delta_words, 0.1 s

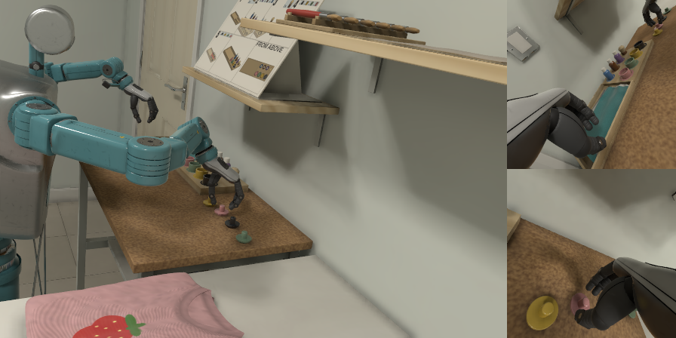R -12 526 1240, 0 100 0, 99 0 -12, 37, tips 15 21 124, 21 73 125, 4 74 125. L -354 441 1732, 18 98 0, -98 18 3, 23, tips 15 -28 124, 21 -65 125, 4 -66 125. Base. Camera 563, 5 32 95, 99 -15 0

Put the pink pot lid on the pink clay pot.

R down 10 close 8t500502500i500495500m500495500 L right 0 close 1t500500500i500500500m500499500 B500500500
